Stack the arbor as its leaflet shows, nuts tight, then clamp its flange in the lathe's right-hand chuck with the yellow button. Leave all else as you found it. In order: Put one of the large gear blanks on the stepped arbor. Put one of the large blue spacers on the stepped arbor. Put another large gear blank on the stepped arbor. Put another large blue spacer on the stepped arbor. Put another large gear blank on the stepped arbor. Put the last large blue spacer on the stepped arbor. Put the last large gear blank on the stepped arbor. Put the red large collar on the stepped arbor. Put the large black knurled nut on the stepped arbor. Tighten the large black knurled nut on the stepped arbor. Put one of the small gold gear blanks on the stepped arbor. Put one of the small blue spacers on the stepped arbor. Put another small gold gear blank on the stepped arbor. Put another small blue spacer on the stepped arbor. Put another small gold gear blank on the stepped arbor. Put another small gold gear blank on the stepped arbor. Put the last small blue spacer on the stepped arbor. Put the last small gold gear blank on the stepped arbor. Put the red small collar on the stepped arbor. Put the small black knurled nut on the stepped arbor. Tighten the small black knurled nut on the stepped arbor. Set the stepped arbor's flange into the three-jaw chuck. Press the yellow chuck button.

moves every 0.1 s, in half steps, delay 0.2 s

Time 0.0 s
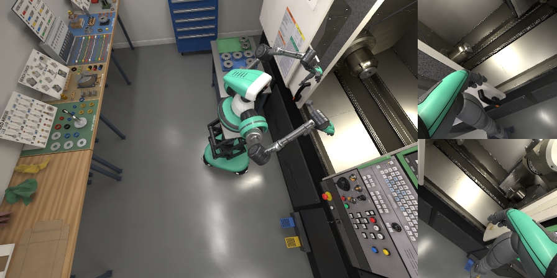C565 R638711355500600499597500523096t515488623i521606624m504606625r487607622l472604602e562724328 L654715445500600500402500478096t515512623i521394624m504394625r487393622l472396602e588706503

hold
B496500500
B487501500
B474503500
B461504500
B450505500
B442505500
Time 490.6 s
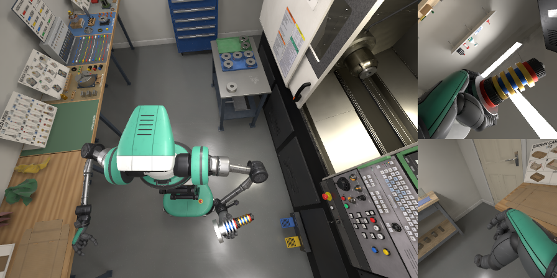C565 R327780210551558436423499437040t515509624i515585625m506543574r490540566l479539559e317743342 L523742242506401492472490595053t514483623i520413625m504418625r488414621l472409608e559733307

B501506506
B501507506
B501508507
B500508507
B500508508
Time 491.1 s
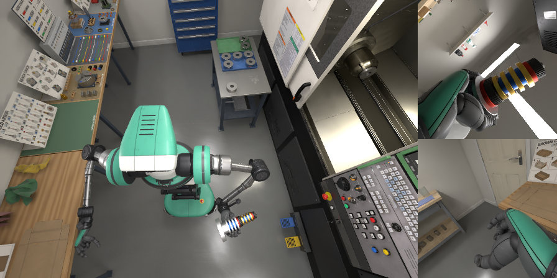C565 R332781208553557437424499435040t515509624i515585625m506543574r490540566l479539559e320743339 L526741243506401492470490595053t514483623i520413625m504418625r488414621l472410608e562733309

B501508508
B501509509
B501510509
B501510510
B501510510
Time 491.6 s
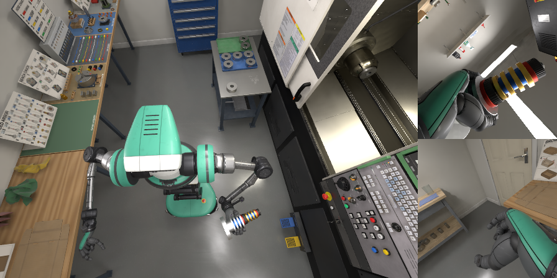C565 R340781205555557439426499433040t515509624i515585625m506543574r490540566l479539559e323743336 L533741246506401492467490594053t514483623i520413625m504418625r488414621l472409608e566733312

B501510510
B501511510
B501511511
B501511511
B501511511
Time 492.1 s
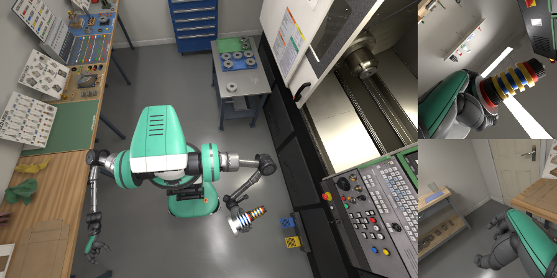C565 R349781201557558441428499430040t515509624i515585625m506543574r490540566l479539559e328743331 L541741249507401492463490593053t514483623i520413625m504418625r488414621l472409608e571733317

B501512511
B501512511
B501512511
B501511511
B501511511
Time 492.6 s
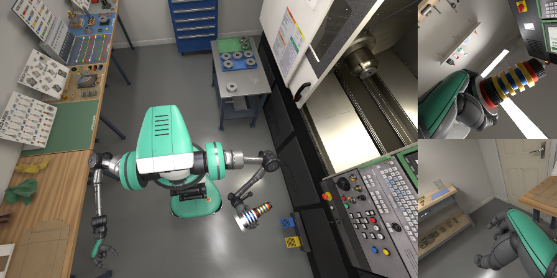C565 R359781197559558443431499428040t515509624i515585625m506543574r490540566l479539559e333743327 L549742253507401492460490591053t514483623i520413625m504418625r488414621l472409608e577733322

B501511511
B501512511
B501511511
B501511511
B501511511
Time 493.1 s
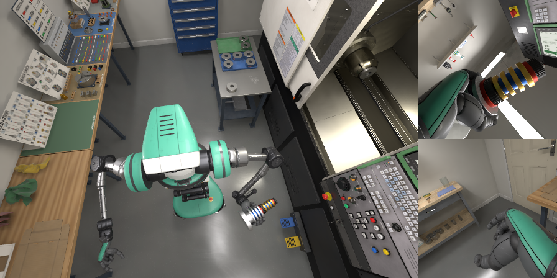C565 R369781194561558446434499425040t515509624i515585625m506543574r490540566l479539559e338743322 L557741257507401493457490590053t514483623i520413625m504418625r488414621l472409608e582733327

B501511510
B501510509
B501510509
B501509509
B501509509
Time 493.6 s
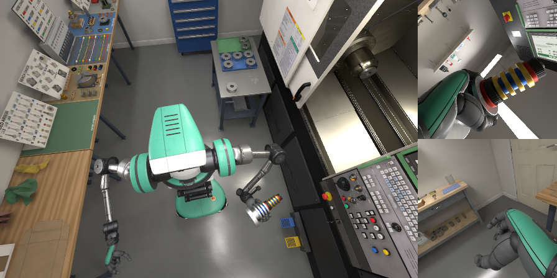C565 R379781191563558448437499423040t515509624i515585625m506543574r490540566l479539559e344743318 L565742261507401493453490588053t514483623i520413625m504418625r488414621l472409608e587733332

B500509509
B500508508
B501507507
B501507507
B501507507
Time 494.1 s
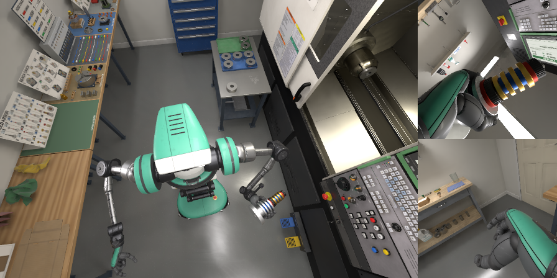C565 R389780189565558450439499420040t515509624i515585625m506543574r490540566l479539559e348743315 L572742265508401493450490586053t514483623i520413625m504418625r488414621l472409608e591733337

B500506506
B501506505
B500505504
B501504504
B500503504
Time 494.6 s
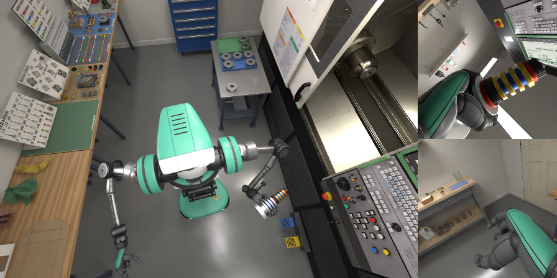C565 R394781188566558451441499419040t515509624i515585625m506543574r490540566l479539559e352743313 L575742268508401493449490585053t514483623i520413625m504418625r488414621l472409608e594733340

B500503503
B500502502
B500502501
hold
B500502501
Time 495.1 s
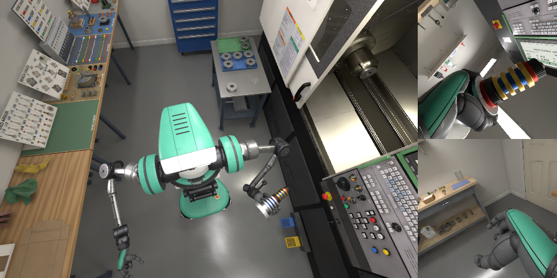C565 R397781187566558452442499419040t515509624i515585625m506543574r490540566l479539559e353743312 L578742269508401493448490585053t514483623i520413625m504418625r488414621l472410608e596733342

B501505505
B501511511
B502518518
B502526525
B502532531
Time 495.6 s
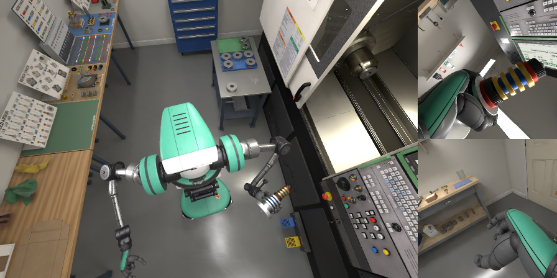C565 R402781186568557454444499417040t515509624i515585625m506543574r490540566l479539559e356743310 L581741272508401494446490583053t514483623i520413625m504418625r488414621l472409608e597733344

B502538537
B503544542
B503549547
B503553551
B503556554
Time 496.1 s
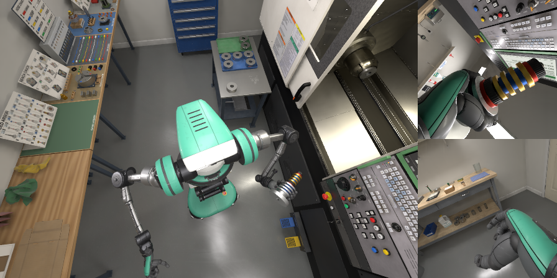C565 R434781183572557461453499412040t515509624i515585625m506543574r490540566l479539559e374743300 L602741288509401495437490577053t514483623i520413625m504418625r488414621l472409608e610733362

B503560557
B502562559
B502563560
B503562560
B503562560
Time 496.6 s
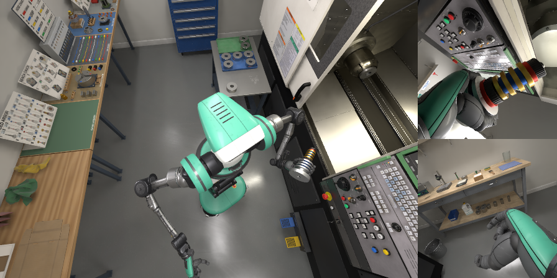C565 R495781186579558478474499404040t515509624i515585625m506543574r490540566l479539559e407743289 L636742325510401496422490561053t514483623i520413625m504418625r488414621l472409608e627733396

B503561559
B503558556
B503555553
B502551549
B502547545
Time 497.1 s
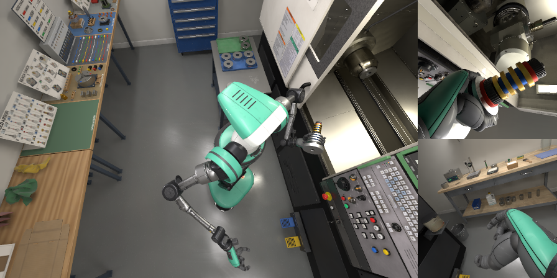C565 R551781202581558495494499400040t515509624i515585625m506543574r490540566l479539559e445743284 L661742367510401499411490544053t514483623i520413625m504418625r488414621l472409608e637733435

B503542540
B503536535
B502529529
B501523522
B502516515
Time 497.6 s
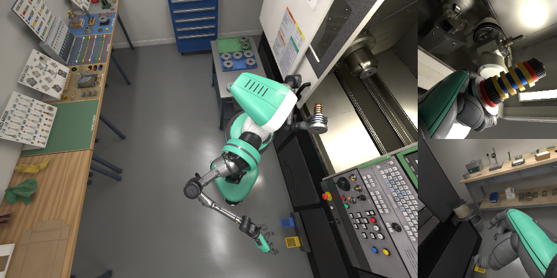C565 R589780221581558507509499400040t515509624i515585625m506543574r490540566l479539559e472743286 L673742400510401500405490530053t514483623i520413625m504418625r488414621l472409608e639733464

B501509508
hold
hold
hold
hold
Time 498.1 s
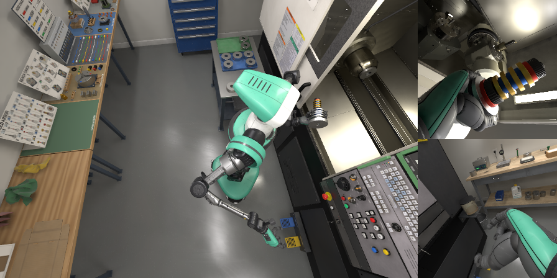C565 R598780226581558510513499401040t515509624i515585625m506543574r490540566l479539559e481743288 L675742409510401500404490527053t514483623i520413625m504418625r488414621l472410608e638733474

hold
hold
hold
hold
hold
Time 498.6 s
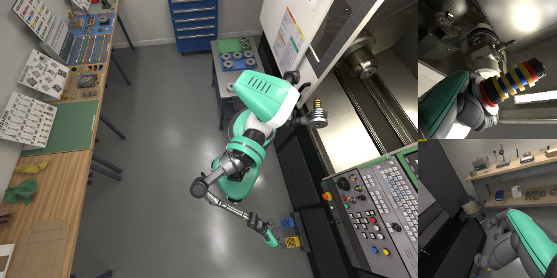C565 R597780226581558510513499401040t515509624i515585625m506543574r490540566l479539559e481743288 L675742409510401501404490527053t514483623i520413625m504418625r488414621l472410608e638733474

hold
B501500500
B502501500
B503501500
B504502500
